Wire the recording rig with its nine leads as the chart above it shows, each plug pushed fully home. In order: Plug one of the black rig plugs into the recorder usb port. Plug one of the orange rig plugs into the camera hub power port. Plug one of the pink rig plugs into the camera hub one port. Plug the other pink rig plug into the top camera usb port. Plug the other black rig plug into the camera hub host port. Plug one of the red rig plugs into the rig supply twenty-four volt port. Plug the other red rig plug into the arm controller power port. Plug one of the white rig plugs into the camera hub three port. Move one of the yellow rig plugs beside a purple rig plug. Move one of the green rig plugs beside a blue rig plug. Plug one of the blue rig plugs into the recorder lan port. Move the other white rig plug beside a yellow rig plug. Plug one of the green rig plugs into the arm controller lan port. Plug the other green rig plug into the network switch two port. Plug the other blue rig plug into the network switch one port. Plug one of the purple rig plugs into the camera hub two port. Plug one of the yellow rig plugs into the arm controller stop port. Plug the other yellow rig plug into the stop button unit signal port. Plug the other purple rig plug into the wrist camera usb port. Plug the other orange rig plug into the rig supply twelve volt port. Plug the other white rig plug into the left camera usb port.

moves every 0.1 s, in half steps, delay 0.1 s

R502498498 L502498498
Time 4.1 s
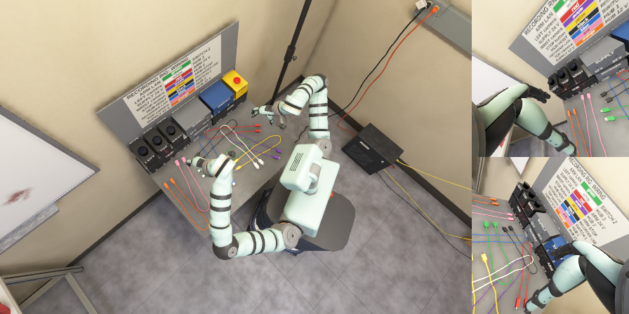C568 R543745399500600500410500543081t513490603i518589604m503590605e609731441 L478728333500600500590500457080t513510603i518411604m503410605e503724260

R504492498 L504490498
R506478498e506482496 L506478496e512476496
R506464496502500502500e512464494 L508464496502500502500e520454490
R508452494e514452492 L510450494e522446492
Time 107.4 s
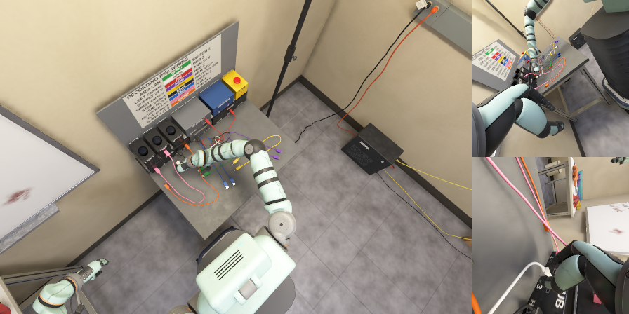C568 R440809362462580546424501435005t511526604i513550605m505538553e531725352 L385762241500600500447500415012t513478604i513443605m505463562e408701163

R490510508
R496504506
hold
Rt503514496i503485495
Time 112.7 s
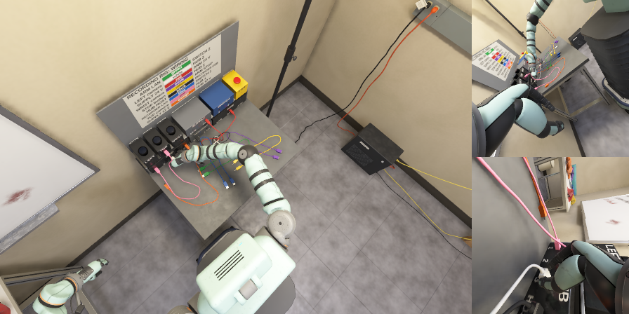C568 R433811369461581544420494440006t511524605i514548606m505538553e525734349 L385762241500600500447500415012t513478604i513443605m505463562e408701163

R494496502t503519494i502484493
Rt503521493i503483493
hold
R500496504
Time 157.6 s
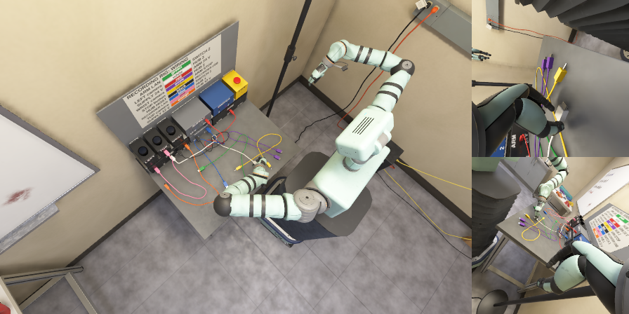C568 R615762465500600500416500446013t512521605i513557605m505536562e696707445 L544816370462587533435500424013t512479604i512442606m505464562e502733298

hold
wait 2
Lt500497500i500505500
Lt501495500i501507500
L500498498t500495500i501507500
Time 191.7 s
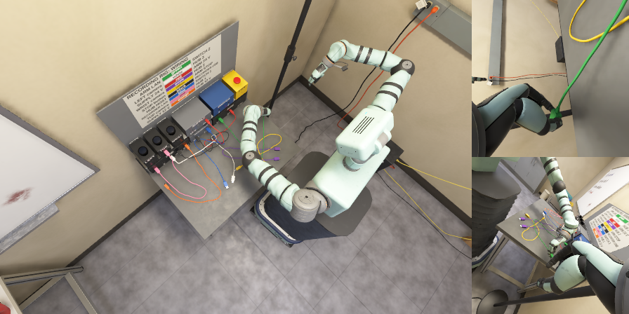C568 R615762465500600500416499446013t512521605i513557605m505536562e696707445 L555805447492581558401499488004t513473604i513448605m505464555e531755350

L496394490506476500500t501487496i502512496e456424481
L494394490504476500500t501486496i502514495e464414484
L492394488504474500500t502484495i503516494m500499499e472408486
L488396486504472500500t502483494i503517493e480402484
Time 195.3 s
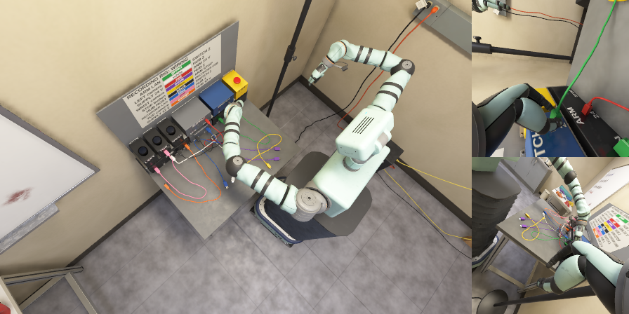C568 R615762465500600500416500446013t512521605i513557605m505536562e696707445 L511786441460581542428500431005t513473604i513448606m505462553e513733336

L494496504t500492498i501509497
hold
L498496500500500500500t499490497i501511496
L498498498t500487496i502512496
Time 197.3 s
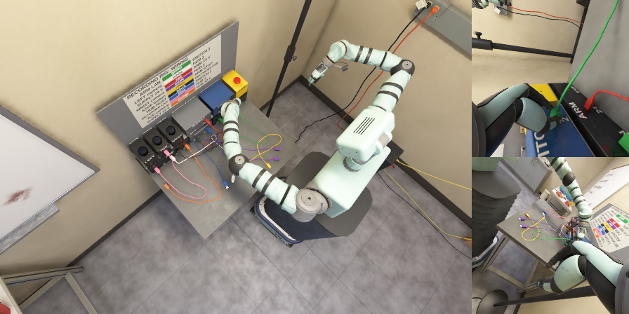C568 R615762465500600500416500446013t512521605i513557605m505536562e696708445 L508786444461582542427501431003t514471604i513449605m505462553e515736339

Lt504466480
hold
Lt503474488i505526487
Lt501492498i501508498
Lt500501500i500499500
Lt500501500i500499500
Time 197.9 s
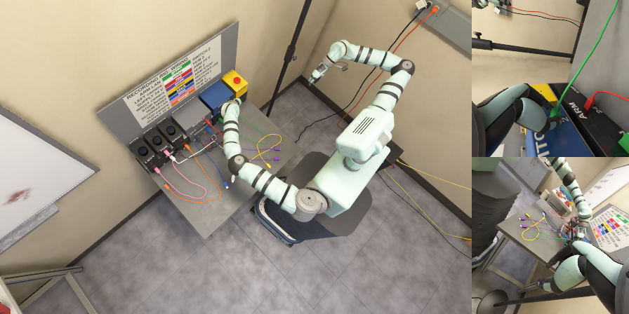C568 R615762465500600500416500446013t512521605i513557605m505536562e696707445 L508786444461581542427501431005t514472604i513448605m505462553e515736339

Lt500501500i500499500
Lt500502500i500499500
Lt499506500i500496500m500500502
Li500495500m500501503
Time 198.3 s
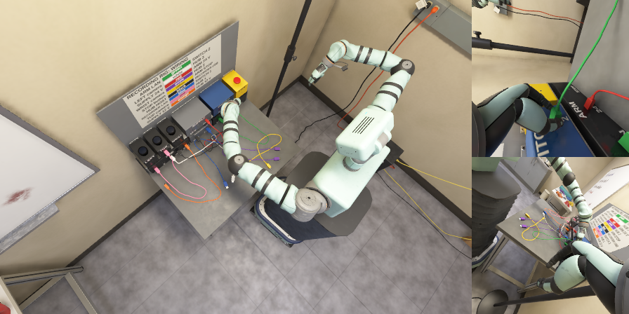C568 R615762465500600500416500446013t512521605i513557605m505536562e696707445 L508786444460581542428501431008t514474604i513445606m505462553e515736339

Lt499503500i499497500m500501506
Li499500500m500500505
L502494496
L506486490m500500502
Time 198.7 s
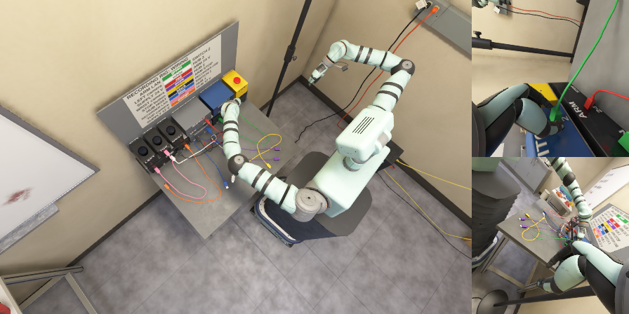C568 R615762465500600500416500446013t512521605i513557605m505536562e696707445 L508786444460581542428501431014t513479604i512442606m505463559e515736339

L512476484500498500500m500500502e490472488
L514474472500490500500e484452480
L512478460500480500500m500500502
L509492448500470500500i500501500e486438474
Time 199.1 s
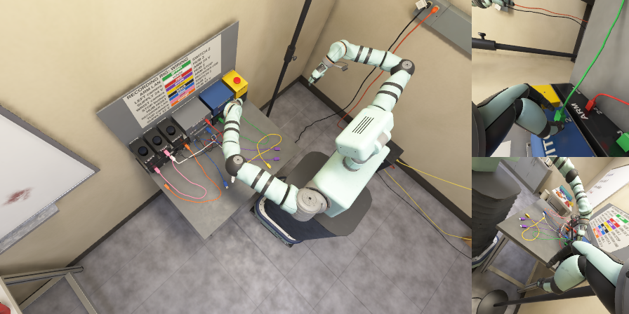C568 R615762465500600500416499446013t512521605i513557605m505536562e696707445 L510782440458581540432500427013t513479604i512442606m505463560e512729336

L507508440498462498500e486468470
L505514432498452498500m500500501
L499518426500442498500
L493516424502436500500
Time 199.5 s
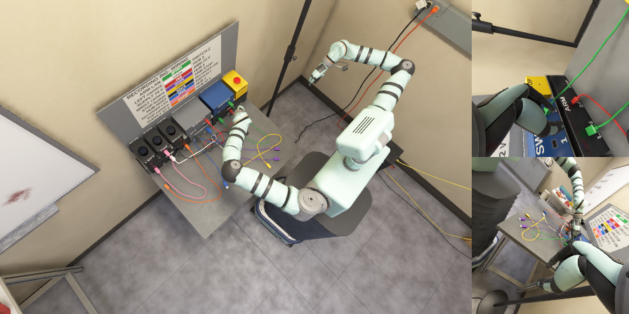C568 R615762465500600500416499446013t512521605i513557605m505536562e696707445 L511784426448582524458500409013t513479604i512443606m505463562e508722328

L491516422500436500500
L493518420500436500500
L493520420500434502500
L491520422498434500500e500514502
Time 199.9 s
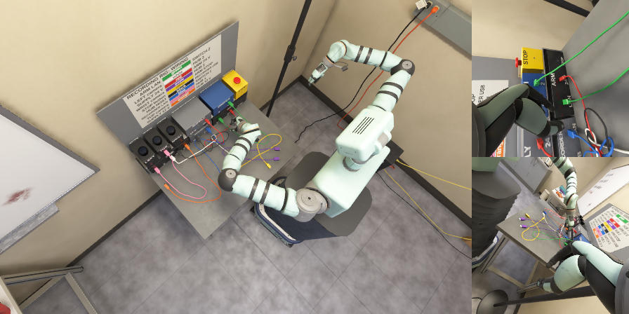C568 R615762465500600500416499446013t512521605i513557605m505536562e696707445 L509788408443582499504502400013t513478604i512443606m505463562e506728321

L491520420498436500500e502510506
L489520420498436500500
L489520420498436500500
L489520418496434500500
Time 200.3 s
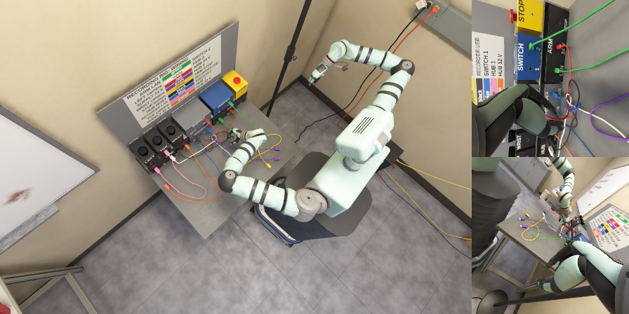C568 R615762465500600500416499446013t512521605i513557605m505536562e696707445 L507793391450582473550502413013t513478604i512443606m505463562e505731320

L489520418496434500500
L489520418498436500500e502482510
L487520418498436500500e502472510
L487520418496434498500
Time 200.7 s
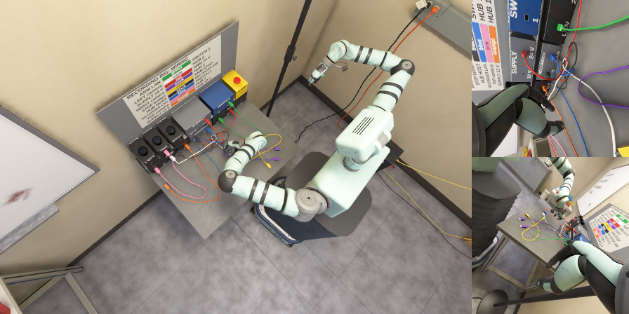C568 R615762465500600500416500446013t512521605i513557605m505536562e696708445 L505798372468583453584502446013t513478604i512443606m505463562e505731320

L487518418498434498500
L489518420498434498500
L489520424498434498500
L489520434498436498500
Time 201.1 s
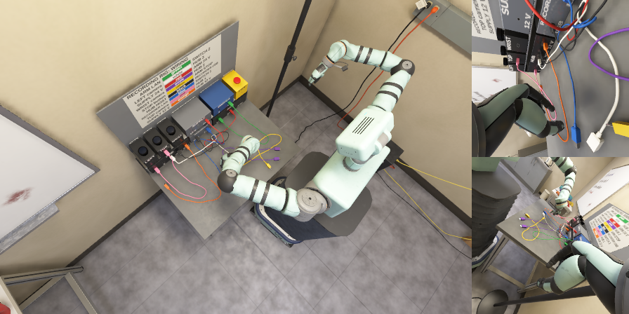C568 R615762465500600500416500446013t512521605i513557605m505536562e696707445 L503804353498583444600501498013t513478604i512443606m505463562e505726319

L491520442498436498500
L493518452498444498500e498508492
L494514460500454500500e496510486
L496508474500470500500
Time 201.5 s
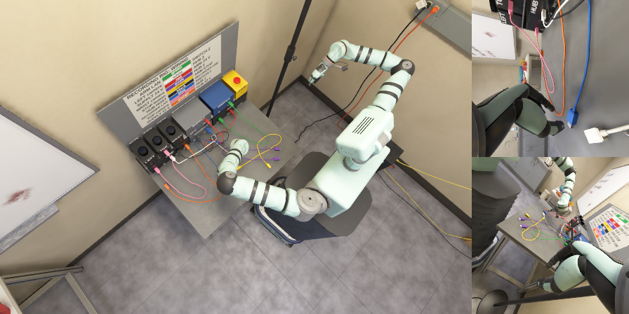C568 R615762465500600500416500446013t512521605i513557605m505536562e696707445 L502808344520582447594500535013t513478604i512443606m505463562e504726317

L500502488
hold
hold
hold
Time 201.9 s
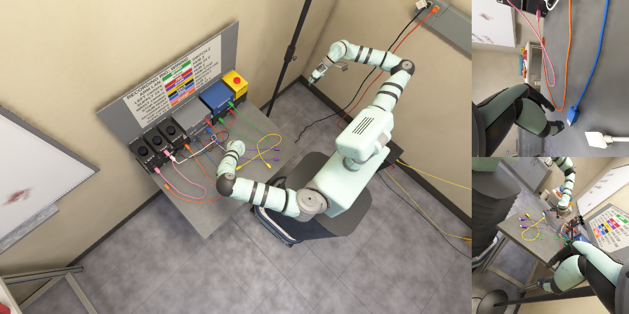C568 R615762465500600500416500446013t512521605i513557605m505536562e696707445 L502808342525582448590500544013t513478604i512443606m505463562e504726316

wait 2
L500500498
hold
L500498498
hold
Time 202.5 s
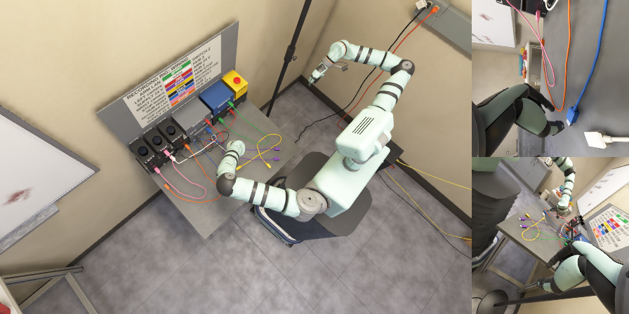C568 R615762465500600500416500446013t512521605i513557605m505536562e696707445 L502809342525582448590500543013t513478604i512443606m505463562e504727316

hold
L502514498
L502528500
L502532500
L500530500
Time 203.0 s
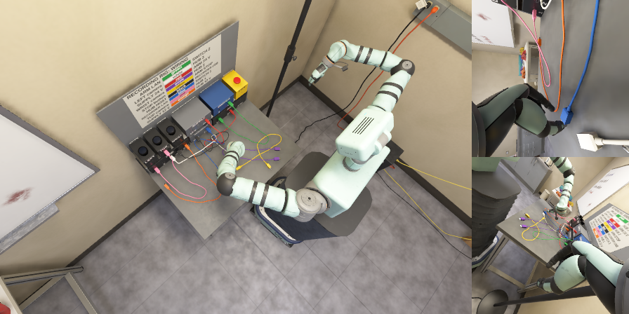C568 R615762465500600500416500446013t512521605i513557605m505536562e696707445 L502813342525582448590500543013t513478604i512443606m505463562e504729317

L502524498
L500516498
L500508498
hold
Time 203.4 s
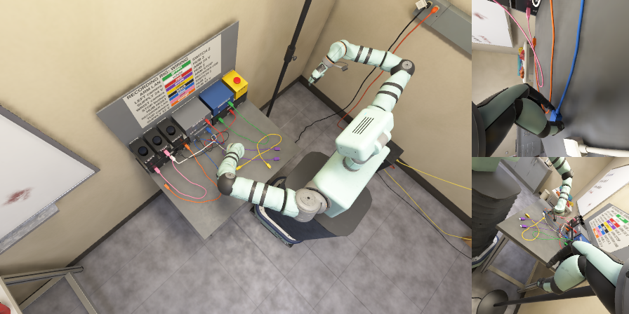C568 R615762465500600500416500446013t512521605i513557605m505536562e696707445 L502818342525582448590500543013t513478604i512443606m505463562e505734318

hold
Lt500498500i500505499
Lt500496500i501507500
Lt500496500
Lt500496500i501505500
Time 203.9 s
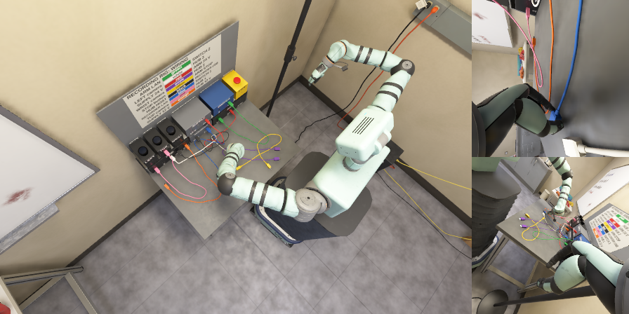C568 R615762465500600500416500446013t512521605i513557605m505536562e696707445 L502818342525582448590500543008t513476604i513447606m505463562e505734318

Lt501500500i500503499
Lt500494498i501509497m500500499
Lt501487496i502514495m500500497
Lt501490497i502509497
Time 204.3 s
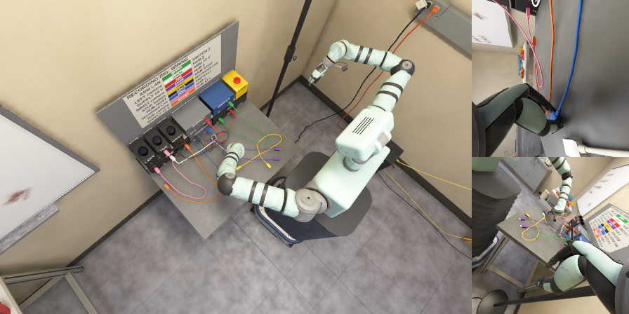C568 R615762465500600500416500446013t512521605i513557605m505536562e696707445 L502818342525582448590500543006t513476604i513450605m505463562e505734318

L500496498t501492498i501507498m500500497
L502486498500502500500m500500497
L502472500500506500500
L502460508500518500500m500500497
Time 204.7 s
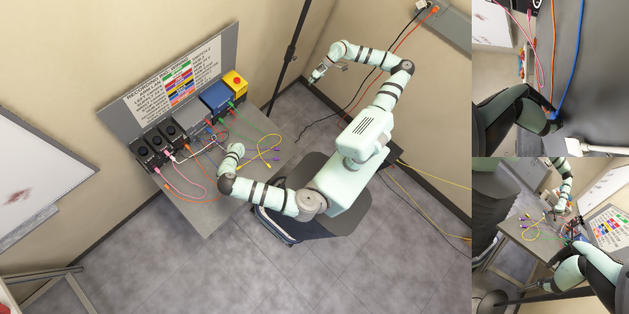C568 R615762465500600500416500446013t512521605i513557605m505536562e696707445 L502817342524582448591500542006t513475604i513450605m505463558e505733318

L500450518500532500500e498474496
L502444526500544500500e498474494
L504442532500556500500t501491498i502509497m500500498e498474492
L506446536500560500500t501489497i502511496m500500498e498480490
